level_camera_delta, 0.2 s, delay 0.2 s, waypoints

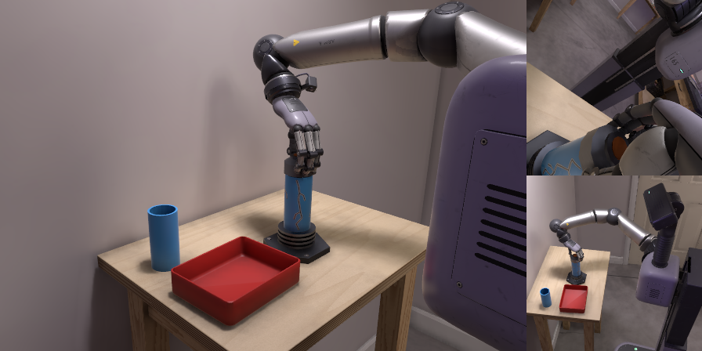R 69 218 735, -1 100 -1, 44 0 -90, 47, tips 13 9 104, 18 68 105, 3 69 106, -10 64 102. Base. Camera 380, 0 31 95, 100 -1 0

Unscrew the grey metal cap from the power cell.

R498500501501377499486t498517497i500491499m500492499r500499500 B501501501
